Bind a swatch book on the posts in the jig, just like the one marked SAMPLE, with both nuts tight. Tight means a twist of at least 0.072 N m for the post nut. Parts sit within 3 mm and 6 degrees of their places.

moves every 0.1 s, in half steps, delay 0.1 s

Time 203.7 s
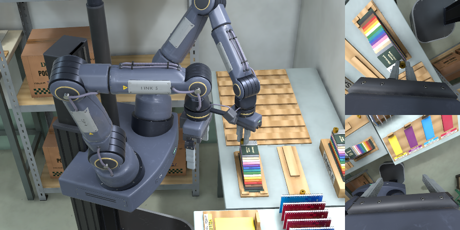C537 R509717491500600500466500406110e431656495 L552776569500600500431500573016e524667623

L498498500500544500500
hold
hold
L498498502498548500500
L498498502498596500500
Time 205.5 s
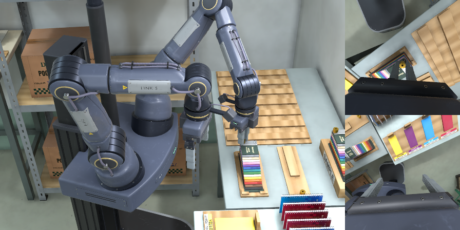C537 R509717491500600500466500406110e431656495 L552776569500600500564500577016e531673631

L498498500
hold
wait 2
L498494502
L498490502
L500482500500496500500
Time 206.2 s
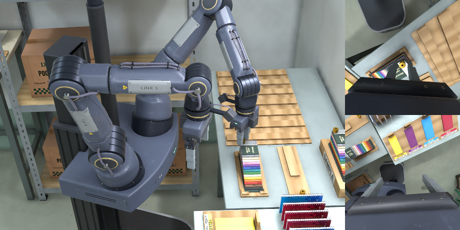C537 R509717491500600500466500406110e431656495 L552775569500600500564500577028e531673631

L500476498500492500500
L503478492500480500500
L508486489500466500500
L513492484500450500500
L515498482500438500500
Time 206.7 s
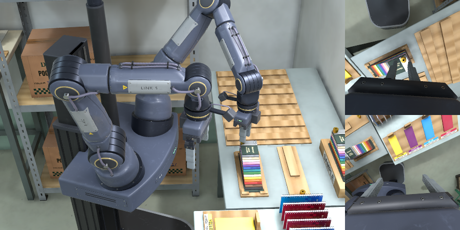C537 R509717491500600500466500406110e431656495 L554771568500600500551500586028e529671630

L518498481500432500500
L518498479500430500500
L520498479500428498500
L518500479500428498536
L518500479500428500500
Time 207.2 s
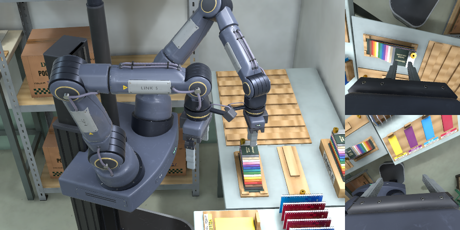C537 R509717491500600500466500406110e431656495 L559771562500600500483500599028e530671623

L518498479500430500500
L520498479500428500500
L518498481500428500500
L518498481500430498500
L518500479500428498500
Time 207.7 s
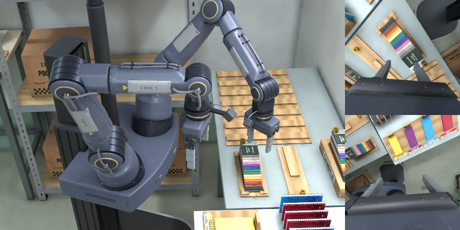C537 R509717491500600500466500406110e431656495 L565771556500600500425500566064e531672615

L518500479500430500500
L520498479498428500500
L520498481500428500500
L520498479500426500500
L518500479500428498500
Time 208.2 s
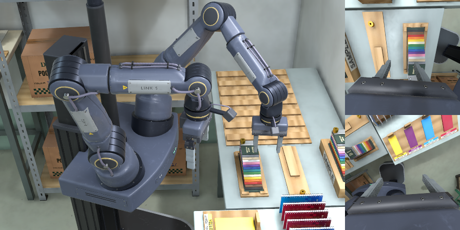C537 R509717491500600500466500406110e431656495 L570771550500600500400500504064e531672606

L518498479500430498500
L518498479500428500500
L518498481498428500500
L518500481498430500500
L518498479500430500500
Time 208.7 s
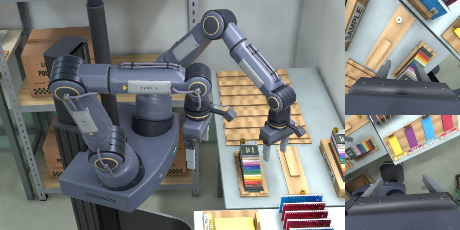C537 R509717491500600500466500406110e431656495 L575771545500600500416500445064e531674597

L518500479500430500500
L520498479500426498500
L520498481500428500500
L518498481498430500500
L518500479500428500500
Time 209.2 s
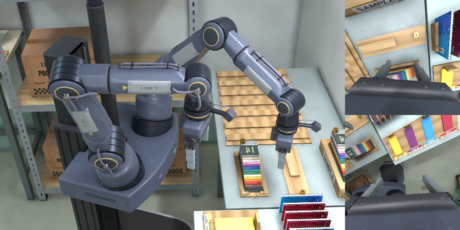C537 R509717491500600500466500406110e431656495 L581771538500600500476500403064e530678588

L518500481500428500500
L520498481500428498500
L520498481500428498500
L518500479498430500500
L518500479498430500500
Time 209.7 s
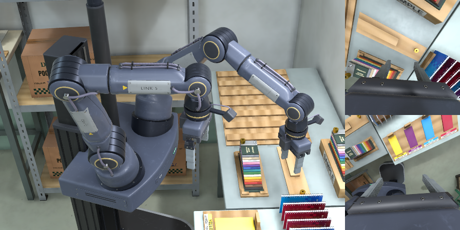C537 R509717491500600500466500406110e431656495 L587771532500600501543500410064e530683579

L520500479500430498500
L520506481500428500500
L518516481500428500500
L520524481500430500500
L515530482498436498500
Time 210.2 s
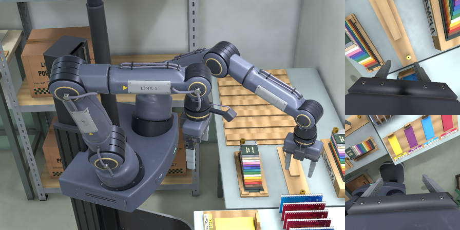C537 R509717491500600500466500406110e431656495 L592773526500600501590501456064e531691571

L515534486498444498500
L512532490500456500500
L507532493500468500500
L505528495500482498500
L500522498498492500500
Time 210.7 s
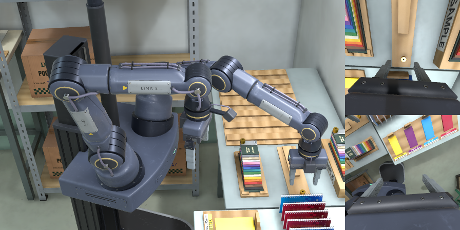C537 R509717491500600500466500406110e431656495 L596783522500600501600500497064e534702566

L500518502
L499512504
L500508502
L498506502
hold
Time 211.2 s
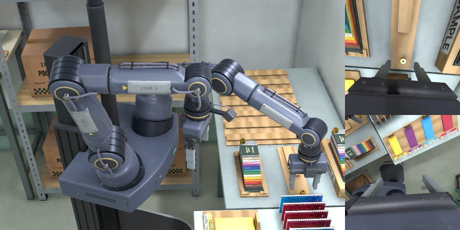C537 R509717491500600500466500406110e431656495 L596787522500600500600500500064e535704565

hold
hold
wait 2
L502500502500500498464
L502502502
L502510502500500500500
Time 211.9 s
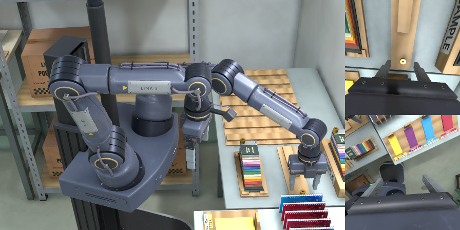C537 R509717491500600500466500406110e431656495 L596787522501600500600499499064e534704565

L502518502
L500524502
L500522502
L500514502
L498508502
